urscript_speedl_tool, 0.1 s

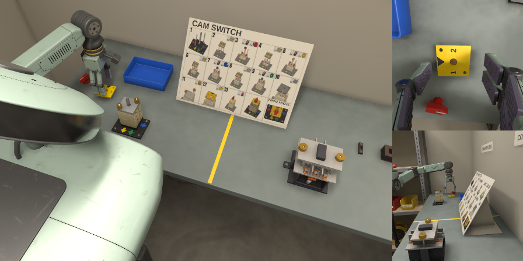R -320 819 818, 0 100 -1, -21 -1 -98, 72. Base. Camera 885, 2 80 59, 100 -2 0

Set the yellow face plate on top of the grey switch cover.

speedl(in_tool([-0.004, -0.003, 0.023, 0.00, 0.00, 0.00]), a=5)
rq_move(101)
set_base([0.000, 0.000, 0.00])
